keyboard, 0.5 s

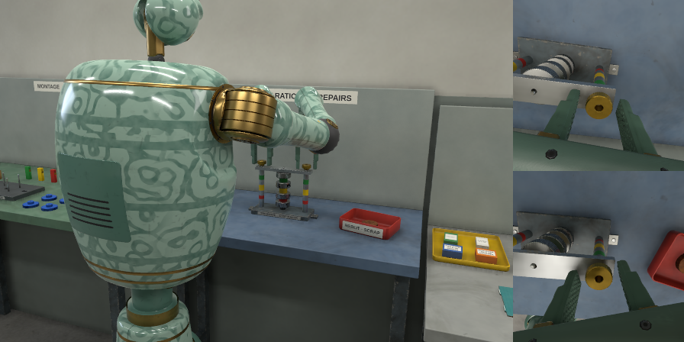R 166 343 1441, -1 100 0, 100 1 -4, 45. L 21 343 1495, 1 100 0, -90 1 44, 45. Base. Camera 1372, 0 25 97, 100 -1 0

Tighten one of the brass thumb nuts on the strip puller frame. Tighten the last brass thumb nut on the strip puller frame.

R> q1 x45 L> q1 x45
